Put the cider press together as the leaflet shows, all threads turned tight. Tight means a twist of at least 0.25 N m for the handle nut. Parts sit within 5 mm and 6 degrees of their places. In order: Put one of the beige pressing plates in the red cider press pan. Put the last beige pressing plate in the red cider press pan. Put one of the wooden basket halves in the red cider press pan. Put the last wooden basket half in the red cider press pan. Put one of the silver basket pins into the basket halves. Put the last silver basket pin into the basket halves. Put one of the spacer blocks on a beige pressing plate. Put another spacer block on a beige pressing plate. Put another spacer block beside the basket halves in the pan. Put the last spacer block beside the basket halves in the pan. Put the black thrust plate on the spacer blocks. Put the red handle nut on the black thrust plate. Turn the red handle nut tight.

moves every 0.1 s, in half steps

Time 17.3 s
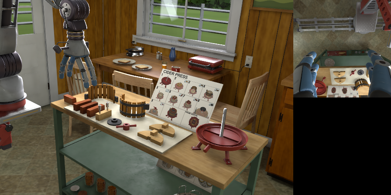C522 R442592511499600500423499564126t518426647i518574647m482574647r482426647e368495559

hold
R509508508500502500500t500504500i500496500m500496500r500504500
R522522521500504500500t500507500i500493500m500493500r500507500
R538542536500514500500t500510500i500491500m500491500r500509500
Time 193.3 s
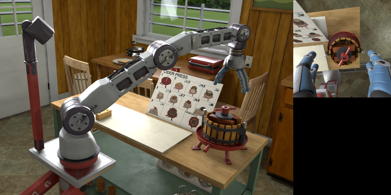C522 R609615579500600501572501431126t519426647i518574647m482574647r482426647e522574548

hold
hold
hold
hold
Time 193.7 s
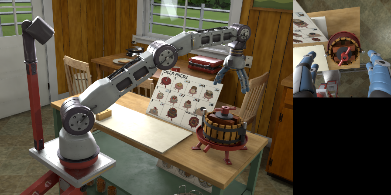C522 R609615579500600501572501431126t519426647i518574647m482574647r482426647e522574548

done
